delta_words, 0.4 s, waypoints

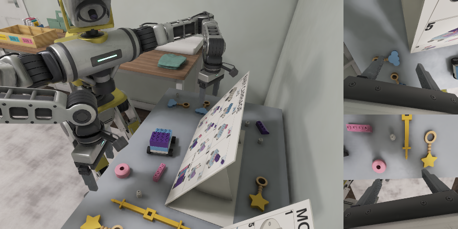R -191 463 357, 0 100 0, -16 0 -99, 98. L 156 462 730, 0 100 0, -72 0 -70, 78. Base. Camera 574, 0 61 80, 100 0 0

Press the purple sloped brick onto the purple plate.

R right 0 ccw 1 L right 89 down 24 away 21 ccw 17 B499500500
